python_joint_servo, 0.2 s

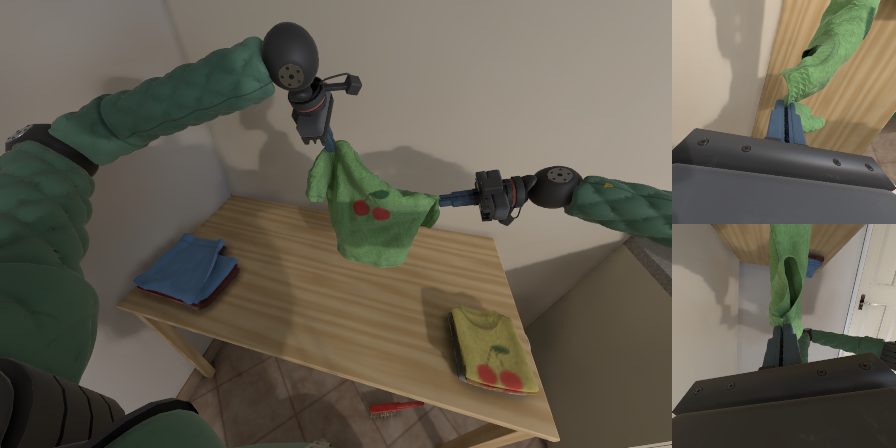R joints 89 63 -94 119 -31 36 -89, 667 -118 1217, 1 94 -33, -94 -10 -32, 2. L joints 91 54 -68 130 78 -90 -14, 664 169 1330, 50 -15 -85, -87 -8 -49, 2. Torso joints 787. Base. Camera 145 20 1555, 73 19 -66, 25 -97 0
right.servo_j([1.552, 1.100, -1.639, 2.082, -0.549, 0.621, -1.548])
right.gripper.move(0.002)
left.servo_j([1.587, 0.941, -1.186, 2.264, 1.357, -1.576, -0.244])
left.gripper.move(0.002)
torso.move(0.787)
base.move(0.000, 0.000, 0.000)

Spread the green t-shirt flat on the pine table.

right.servo_j([1.516, 1.092, -1.630, 2.079, -0.529, 0.603, -1.562])
right.gripper.move(0.000)
left.servo_j([1.587, 0.941, -1.186, 2.264, 1.356, -1.575, -0.244])
left.gripper.move(0.000)
